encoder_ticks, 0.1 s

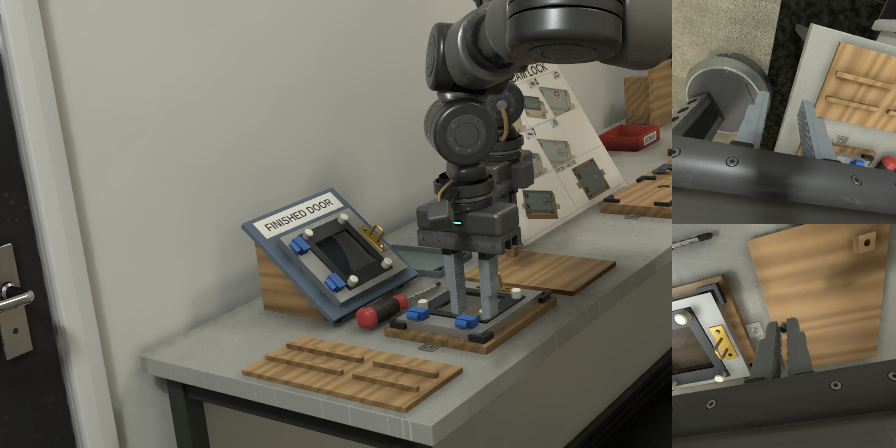R joints 109 20 -116 121 -64 5 38, 436 -148 73, 0 0 -100, -49 -87 0, 8. L joints 116 39 -119 118 -70 12 47, 469 284 119, 0 0 -100, 87 -49 0, 31. Torso joints 736. Base. Camera 395 1465 560, 18 -95 -27, -98 -16 -11
3285,2270,723,3426,1316,2108,2481,8,3365,2497,695,3394,1247,2181,2579,31,736,0,0,2048

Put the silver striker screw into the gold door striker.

3269,2190,751,3376,1311,2122,2521,0,3365,2497,695,3394,1248,2181,2578,31,736,0,0,2048
